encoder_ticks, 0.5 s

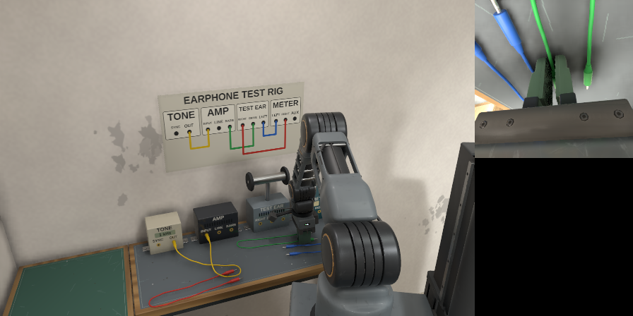R joints 78 58 89 -8 33 91, 156 -493 794, -8 -3 -100, 30 -95 0, 8. Torso joints 541. Base. Camera 170 579 1526, 18 -91 -38, -98 -18 -3
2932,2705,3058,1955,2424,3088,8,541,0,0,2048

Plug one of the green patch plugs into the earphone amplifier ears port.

2933,2642,3084,1963,2461,3078,0,541,0,0,2048
